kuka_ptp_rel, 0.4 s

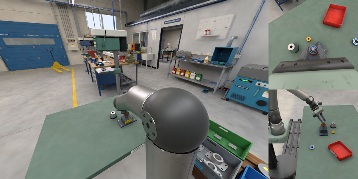R joints 74 1 67 124 -52 26 -109, 520 -137 120, 55 -40 -74, -59 -81 0, 31. Torso joints 407. Camera 11 102 569, 76 -46 -45, -52 -85 0

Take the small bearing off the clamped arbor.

PTP_REL {A1 -0.36, A2 -7.73, A3 -3.21, A4 -1.91, A5 21.38, A6 0.03, A7 -18.81}
GRIP(0.2)
